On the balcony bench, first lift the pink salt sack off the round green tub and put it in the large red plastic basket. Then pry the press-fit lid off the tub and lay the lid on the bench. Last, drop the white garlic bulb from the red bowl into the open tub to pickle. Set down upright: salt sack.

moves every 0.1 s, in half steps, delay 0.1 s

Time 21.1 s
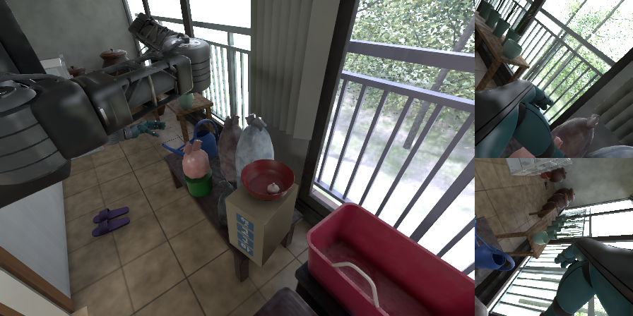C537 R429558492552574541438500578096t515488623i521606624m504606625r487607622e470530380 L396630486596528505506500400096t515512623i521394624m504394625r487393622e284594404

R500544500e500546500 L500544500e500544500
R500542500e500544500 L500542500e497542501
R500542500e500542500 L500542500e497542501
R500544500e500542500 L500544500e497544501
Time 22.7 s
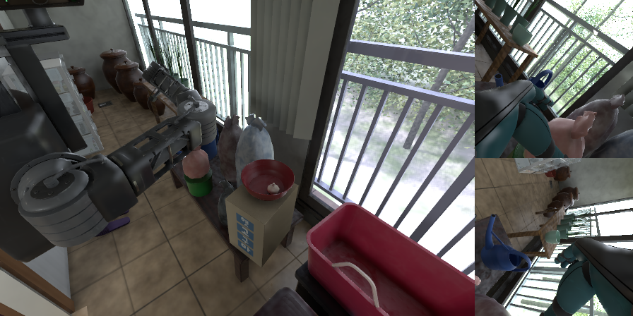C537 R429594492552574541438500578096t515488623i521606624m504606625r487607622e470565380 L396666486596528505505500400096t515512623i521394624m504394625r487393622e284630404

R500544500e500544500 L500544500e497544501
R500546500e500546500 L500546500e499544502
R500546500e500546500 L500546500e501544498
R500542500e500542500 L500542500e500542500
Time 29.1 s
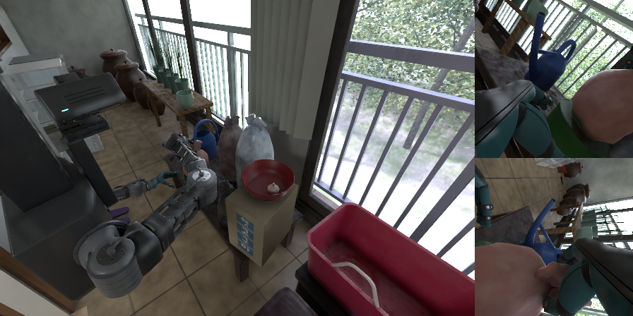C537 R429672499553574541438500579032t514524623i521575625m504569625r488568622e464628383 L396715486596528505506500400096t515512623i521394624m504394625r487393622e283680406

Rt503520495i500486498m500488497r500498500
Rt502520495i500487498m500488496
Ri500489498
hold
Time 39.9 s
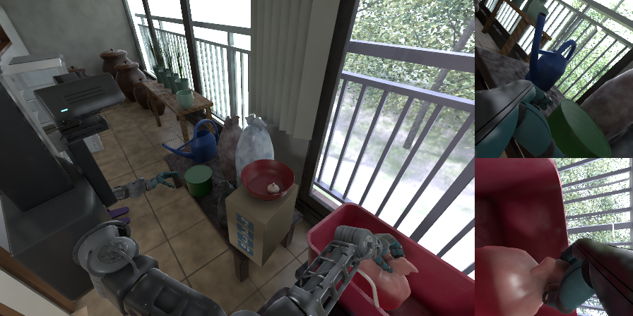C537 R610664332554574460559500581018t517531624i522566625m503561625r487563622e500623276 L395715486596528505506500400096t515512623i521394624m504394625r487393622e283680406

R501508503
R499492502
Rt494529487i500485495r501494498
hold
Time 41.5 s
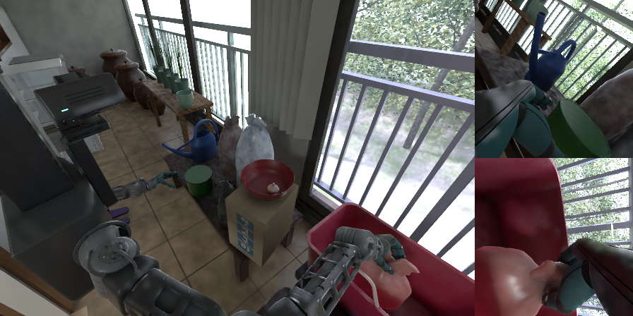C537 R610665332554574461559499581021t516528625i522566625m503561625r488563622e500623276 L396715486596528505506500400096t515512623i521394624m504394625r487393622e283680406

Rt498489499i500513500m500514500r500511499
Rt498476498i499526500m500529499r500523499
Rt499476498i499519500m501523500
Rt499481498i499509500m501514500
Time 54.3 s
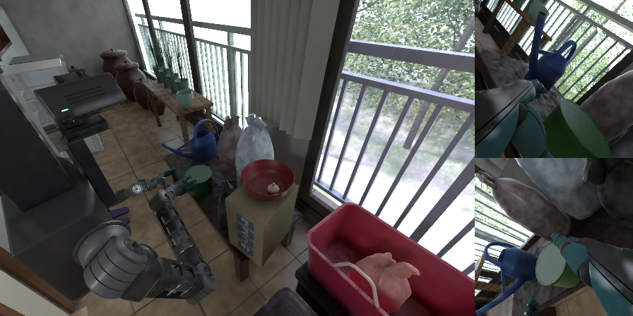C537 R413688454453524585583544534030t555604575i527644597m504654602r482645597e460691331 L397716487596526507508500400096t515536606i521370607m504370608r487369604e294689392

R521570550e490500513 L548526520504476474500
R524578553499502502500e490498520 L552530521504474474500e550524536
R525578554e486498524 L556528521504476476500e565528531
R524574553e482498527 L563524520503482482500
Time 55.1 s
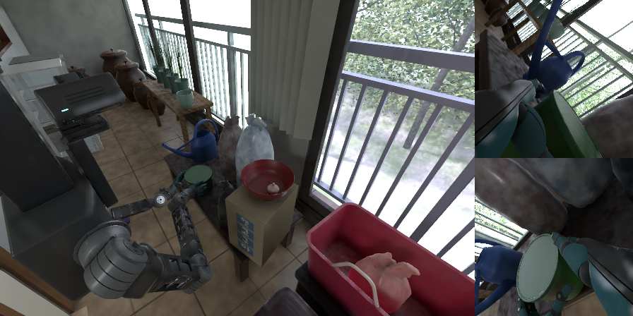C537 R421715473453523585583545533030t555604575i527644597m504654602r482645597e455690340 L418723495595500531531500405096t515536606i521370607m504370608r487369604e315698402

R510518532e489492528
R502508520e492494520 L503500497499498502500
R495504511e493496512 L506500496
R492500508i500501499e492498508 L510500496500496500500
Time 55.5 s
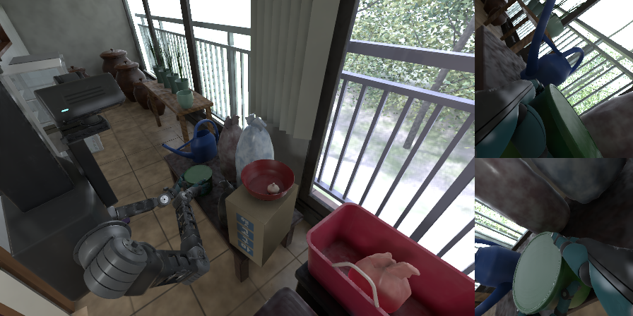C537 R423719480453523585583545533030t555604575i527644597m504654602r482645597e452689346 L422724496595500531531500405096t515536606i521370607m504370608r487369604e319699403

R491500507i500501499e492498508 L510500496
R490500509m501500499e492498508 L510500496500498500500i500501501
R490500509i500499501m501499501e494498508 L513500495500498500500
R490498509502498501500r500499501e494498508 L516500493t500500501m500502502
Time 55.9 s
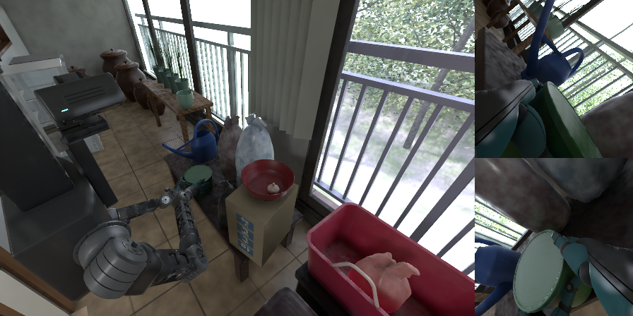C537 R422719481454524586583545532032t555604575i527647593m504655600r482645597e451689347 L423724495594500533533500406096t515536606i521368605m504368607r487369604e321699401

R490498509i500497503m500497503 L516500493500498500500i500504503m500503502
Rm500496505r500499502 Li500506504m500505503
Ri500495505 Li500507505r500502501
Rm500496505 Li500508506m500507504
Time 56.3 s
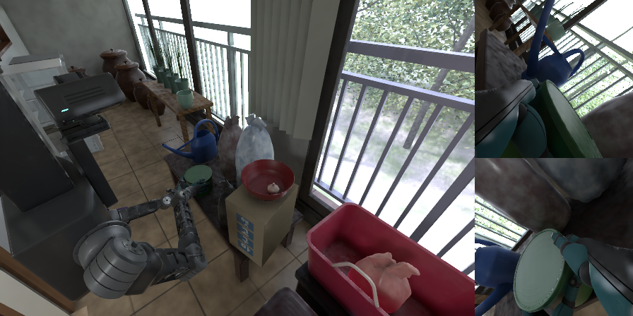C537 R421719481456524586584544531033t555604575i527648591m504657598r482646595e450689348 L424724495593500536536501407096t515536607i521366604m504366606r487368603e324700400

Ri500495506m500495506r500497503
Ri499494507m500494507r500498503 Li500509506m500508504r500502501
Ri499494508m500494507r500497503 Li500509507r500502502
Ri499493508m500493508r500497504 Li499510507m500509505r500503502
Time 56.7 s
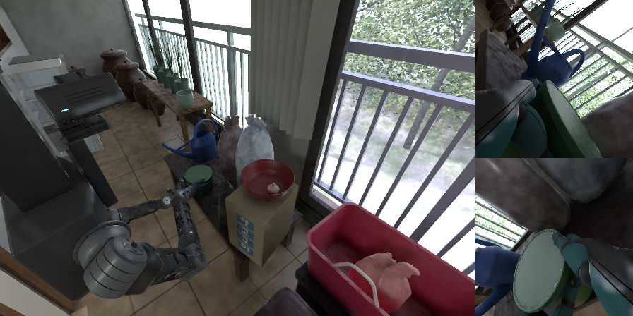C537 R422719482456525586584544530033t555604575i527647592m504656598r482646596e450689348 L424724495593500536536501407096t515536607i521367604m504367606r487368604e324700400

R489498506m500493508 L512502492t500500499i499511507
R485500509i500493508m500492509 L515504489m500509505
R480502511i500492509 L519506486i500511507m500509505
R479504513i499493509m500492509r501496504e500492515 L519508484i499512508m500510505
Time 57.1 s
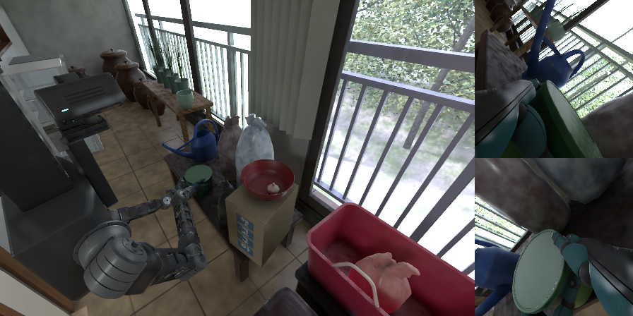C537 R422720482457525587585544530032t555604575i527646593m504655600r482645597e449689348 L424724495593500537537501407096t516537606i521368605m504367607r487369604e324700400

Ri499491510m500491510r500496504e505490515 L519504484494504498500i499513508
R481502509i498491511r500496503 L519500484489506495500t499499501m500511506e506502492
Ri498490512m498490511r499497503 L519496486483506493500i498514509m499512506e506502485
Ri497490512m498490511r499497503 L519494486481506494500i498515509e508502482
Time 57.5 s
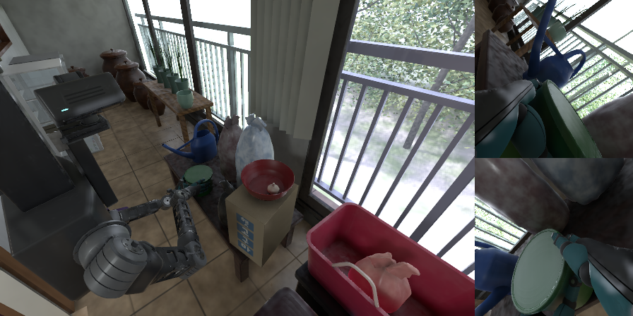C537 R422720482459526587586543528032t555604575i528647592m506655600r483645597e449688349 L424724495593500538538499407096t515537605i522367605m505367607r488368604e325700399

Ri497488514m498489511r499496504 L519494486481506494500t501499501i497515509m498513506
Ri496486515m497489512r498496504 L519494486483506493500i497515509r499504503
R479498509m497488512r498496505 L519494486486506492500i496516509m497514506e515502478
Ri496486515r498497503 L519494486485506494500t503499501m497515506r499505503e514502482
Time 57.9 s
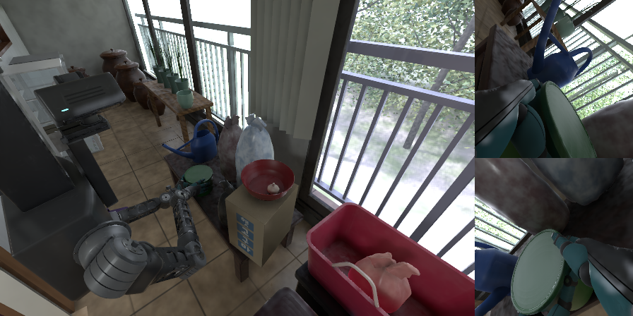C537 R422721482459526587586542528032t555604575i528646594m506655600r483645597e449688349 L424723495593501538538490408096t513536606i523368606m506367607r488367603e326700394

Ri496486514r499497504 L518496488485508494500i496516509r499506504
Ri496485514m497489511r499497503 L519496486488508493500t505499501m497516506e516500483
L521498487488506493500i496516509r499507504e514500486
Ri496485514m497489511 L521498487t509500500m497517506e512500492
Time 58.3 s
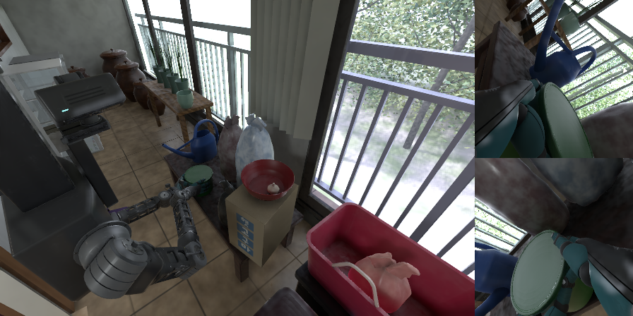C537 R423720482460527588587542527031t555604575i528645595m505654601r482644598e449688349 L424721495593500537537485408096t510536606i522369606m505367607r488367603e327700393

Rr500498503 Lt509500500m497517506r499508505e512500492
Ri496485515 Li496516508
Ri496484515r500498503 L521502487491506496500t509499501m497518507r500508505
Rr500498502 Lt509499501r500509505
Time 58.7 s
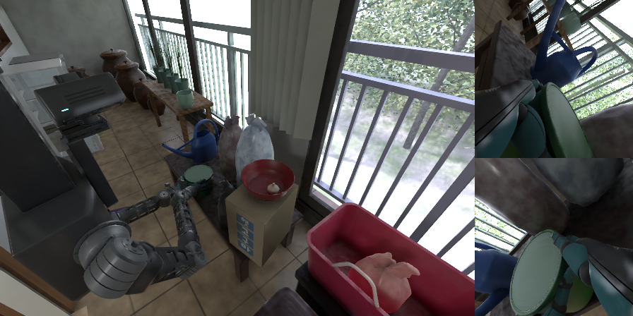C537 R423720482459527587587542527031t555604575i527645595m505654601r482645598e449688349 L424721495593500537537483409096t513537605i521370607m504368607r487367603e326700393

Ri495483516m497488512r500497503
Ri495483516 Lt509498501i497516508
Ri495482516r500498502 Lm498519506r501509505
Rm496488511 L521504487493506495500r501509506e502502505
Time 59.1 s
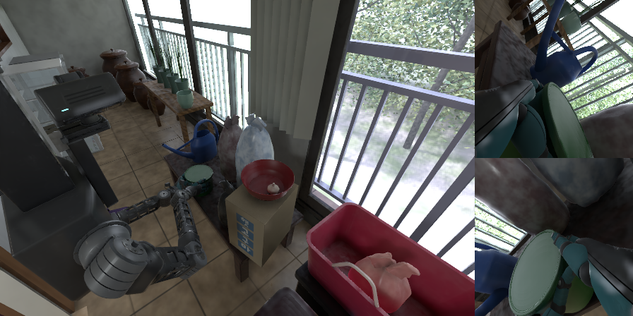C537 R423720482460527587587542527030t555604575i527645595m505654602r482644598e449688349 L424721495593501537537483409096t514537605i521371607m504368607r487368603e327700392

R475498503i495482517 L515508489497508497500t508497502m498519507e491500518
R478496500i495482517r500499501e501504492 L509510493500510500500t508497502i497515509r501510506e480498528
R483496495i495482516e499508487 L506510496502510501500m498519507e478496532
R487496495m498490510r500501499e499508487 L504510500504510502500t505496503e478496532
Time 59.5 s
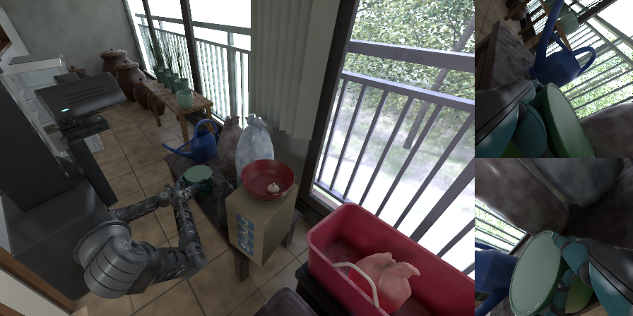C537 R423720482459526587586542528029t555604575i526643597m503652603r482643599e449688348 L423721496593500536536486408096t518538605i521371607m504369608r487369604e323700396

R492496494m498492508r500502498 L502510501504510500500
R494496493i497486512m499494506 L499510502504508500500t501496503i498513507
R497496492i498487511m500494506 L497510503506508502500i498512506m499516505r502505503
R499494491i499487510m501498502 L491510501506506502500t496495503i498510505m499514504
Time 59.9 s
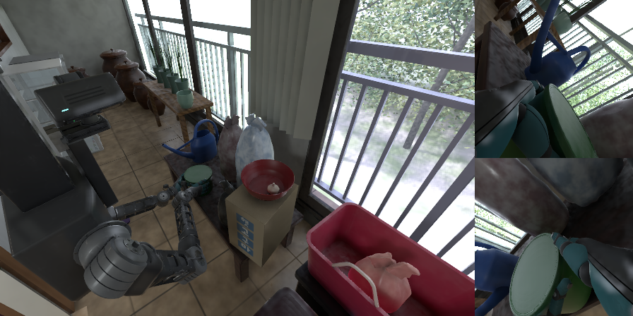C537 R424720480457525587585543530023t555604575i524638603m502647609r482645598e450690345 L422722497595500532532492406096t525538604i520373610m503373610r487373607e318698403

R499492491i499489508m501500500 L478508495504504502500t493495503i499509504m500512503r502502501
R501490492i500492506m502502498 L466506488t493495504i499506503m500509503r501498499
R499488491i502495504m502506494 L457504482t494496503i500503501m500505502r500494497
R504488491i502498502m501507492 L456502482t492498501i500499499m500501500r499494496
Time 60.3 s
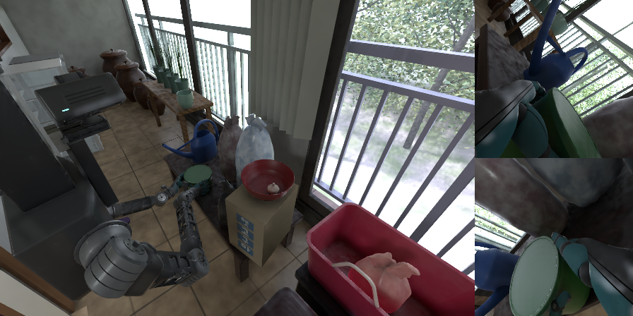C537 R425719478455524586584545532020t555604575i522632608m503646610r482645598e452690343 L418723496595500530530496405096t520535607i519380613m503381612r489376608e312697407

R508488492i503501499m501506493 L456500486t495501499i501493496m501498499r499496497
R509490495i503503498 L461498490t498503498i502491495m501490496
R506494496i502509492 L474498494i502492496m501489496
Ri501509492 Lt501502499i501495497m501491496
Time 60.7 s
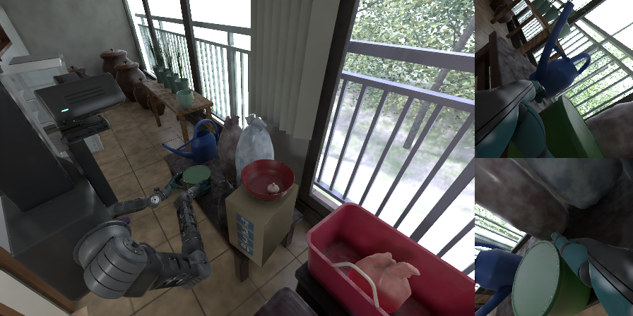C537 R426716477454523585583545533023t555604575i525631609m504653602r482645598e454690342 L409724493595500530530495405096t514534607i520375610m503379612r488370605e304694405

Ri500508492
Ri500506493 L502500501m500498499
hold
hold
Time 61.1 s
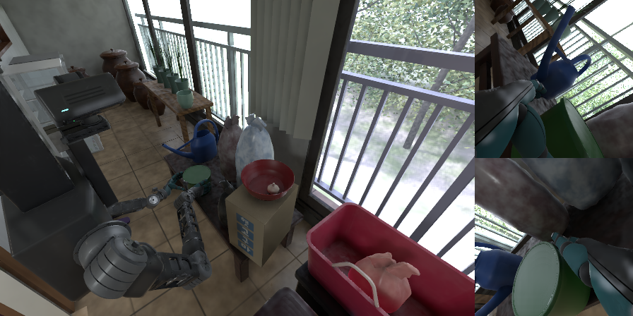C537 R427716476453523585583545533028t555604575i526641599m505653602r482645598e454690342 L408724493596500530530495405096t515536606i521370607m504370608r488370604e303693404

R505488509 L493498497508504501500t500496505i500508507m500507507r500507506
R510474517 L486498497517506505500t500488510i500513510m500512510r500511510
R512466522e515484521 L479496498527510507500i500513510m500512510r500511509
R511470520e516484519 L477492499531510508500t500490507i500513509m500513509r500512509
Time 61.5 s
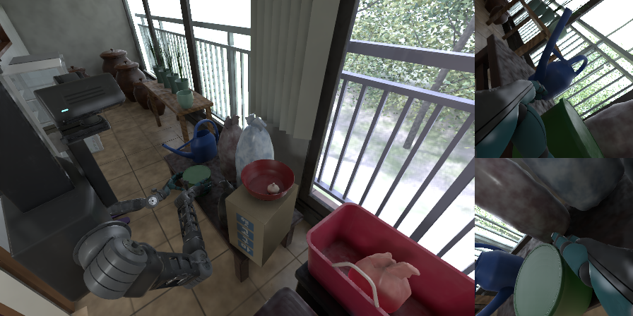C537 R428714478454523585583545533029t555604575i526643596m505653602r482645598e455689343 L407723492596500528528501404096t515532611i521376612m504375614r488375610e301692407

R508482512 L474492496533512509500t501494504i500512508m500512508r500513508
L475492492535512510500t500496502i500512507m500513506r500512507
L476492495536514508500t500496502i500514505m500513504r500513504
L478490500536514508500t500495502i500514502m500512501r500512501
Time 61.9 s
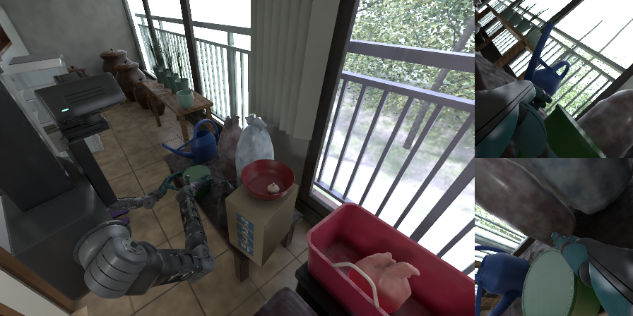C537 R429710480453523585583545533029t555604575i526643596m505653602r482645598e457687345 L402722491598501520519524405096t515521618i521391623m504391624r488390620e295687416

L484488508536512508500t500493504m500513500r500512500
L489486511536512508500t500492504i500511500m500512500r500512500
L490486513536512508500t500489504i500512500m500512500r500512500
L492486514535514510500t500488502i500513500m500512500r500512500
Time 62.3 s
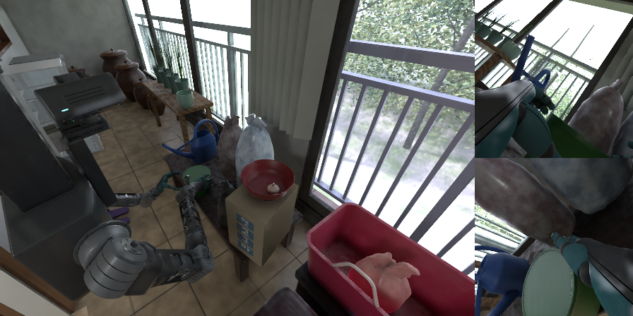C537 R429710480453523585583545533029t555604575i526643596m505653602r482645598e457687345 L399720492599503512509548413093t515515622i521406625m504407625r488405621e293683424

L492486514535512510500t500490501i500512500m500512500r500512500
L492484514536512508500t500487500i500505500m500505500r500505500
L492486514536512508500t500488500i500504500m500505500r500505500
L492484514535512510500t500488500i500502500r500503500
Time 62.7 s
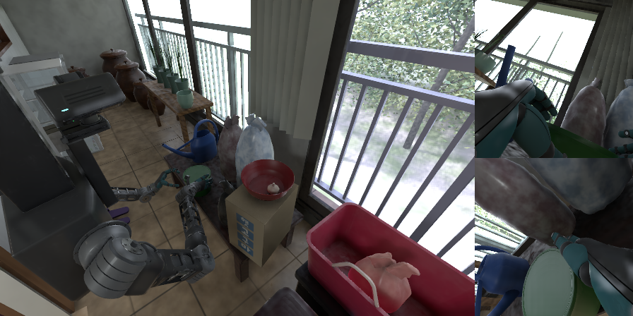C537 R429710480453523585583545533029t555604575i526643596m505653602r482645598e457687345 L397717494600507505499568427065t515501624i521421625m504420625r488419622e294680431

L492486514535512510500t500488500
L490484513536512508500t500496500i500504500m500502500
L492484514536514508500t501486499i500509499m500505499
L493484512535514510500t500497500i500501500m500501500
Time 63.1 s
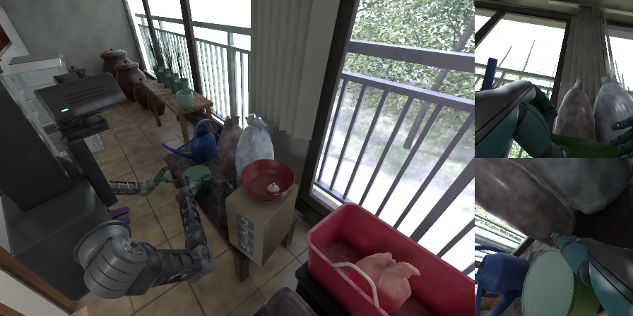C537 R429710480453523585583545533029t555604575i526643596m505653602r482645598e457687345 L395714496599513499488583446049t515487624i521424625m504423625r488422622e295676437

L493484512535512510500t501487498i500504499m500503499
L491484511536512508500t499502500i500494500m500497500
L493486512536512508500
L493486512535512510500i500495501
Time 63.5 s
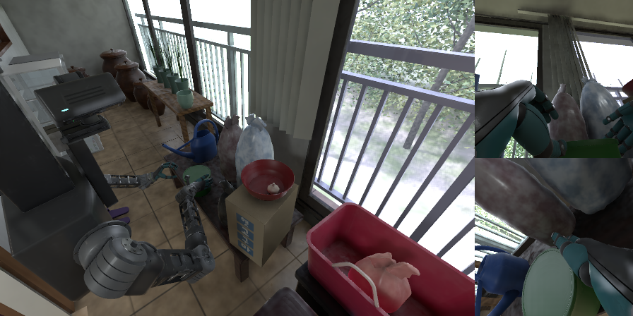C537 R429710480453523585583545533029t555604575i526643596m505653602r482645598e457687345 L394711499598521495479593469036t516477623i521428625m504426625r488422622e296673443

L493486512533512509500
L495488511531512508500
L510504508526510506500
L524520504517508505500
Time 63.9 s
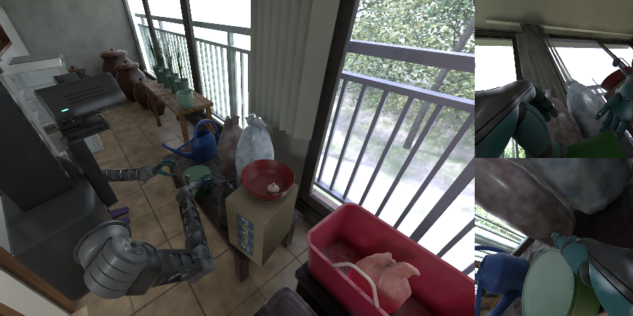C537 R429710480453523585583545533029t555604575i526643596m505653602r482645598e457687345 L392709501596528492471596493045t515482624i521423626m504423625r488422622e297669447

L533530498510504502500
L529530497
L518520499
hold
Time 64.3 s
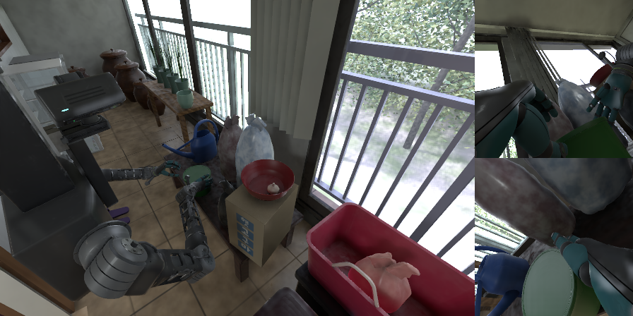C537 R429710480454523586583545533029t555604575i526643596m505653602r482645598e457687345 L397714501595531492469595503045t515483624i521423626m504423625r488422622e305673449

hold
hold
hold
R492498503 L514500497
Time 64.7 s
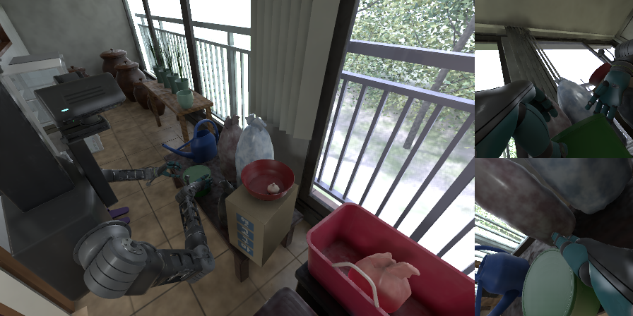C537 R429710480453523585583545533029t555604575i526643596m505653602r482645598e457687345 L398715502595531492469595503045t515483624i521423626m504423625r488422622e306673449

R482498506 L528498494
R475498507 L533492494
R480498507 L525486497
R488500504 L514480497
